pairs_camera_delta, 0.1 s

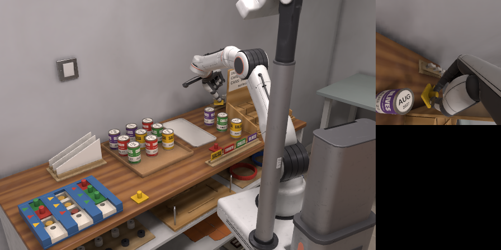R 158 -147 1869, 50 72 48, -9 -51 85, 4, tips 21 46 176, 23 80 178, 9 62 91, -14 59 80, -31 58 73. Base. Camera 820, 0 -90 -44

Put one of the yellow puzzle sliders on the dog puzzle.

position x=-36 y=+5 z=-53 rotation rx=-0.9 ry=-2.3 rz=-1.7 grip=-4 thumb thumb_x=+1 thumb_y=+10 thumb_z=-3 index index_x=+1 index_y=-9 index_z=-3 middle middle_x=+0 middle_y=+1 middle_z=-1 ring ring_x=-1 ring_y=+2 ring_z=+0 little little_x=+1 little_y=+0 little_z=+0 | base forward=+0 left=+0 turn_left=+0.0
